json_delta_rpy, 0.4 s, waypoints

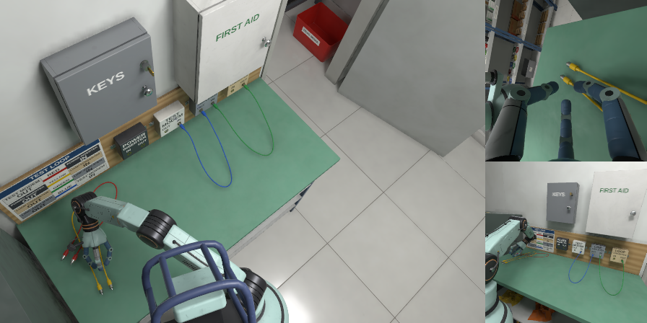R 391 348 74, -72 29 -63, 60 -17 -78, 29, tips 0 -22 146, 20 11 147, -20 11 147. Base. Camera -77 291 1677, 28 -37 -89, -61 -78 13

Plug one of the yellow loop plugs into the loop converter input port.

{"arm": {"position": {"x": -13.1, "y": 11.9, "z": -19.3}, "rotation": {"roll": -3.2, "pitch": -1.8, "yaw": 12.2}, "grip": 0.21, "thumb": {"thumb_x": 0.0, "thumb_y": -0.7, "thumb_z": 0.6}, "index": {"index_x": 0.3, "index_y": 0.1, "index_z": 0.1}, "middle": {"middle_x": 0.7, "middle_y": -0.3, "middle_z": 0.1}}, "base": {"forward": -0.1, "left": -0.2, "turn_left": 0.0}}
